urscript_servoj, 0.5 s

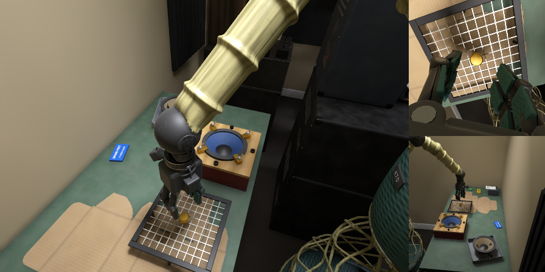R joints 138 -15 36 96 -20 -43 81, 653 203 147, 0 -1 -100, -49 -87 1, 56. Torso joints 591. Camera 487 487 644, 28 -70 -65, -92 -39 2
servoj([2.4073, -0.2705, 0.6256, 1.6800, -0.3564, -0.7531, 1.4170])
rq_move(127)
set_torso([0.591])

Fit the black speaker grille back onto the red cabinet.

servoj([2.3638, -0.2721, 0.6243, 1.6751, -0.4020, -0.7334, 1.4480])
rq_move(141)
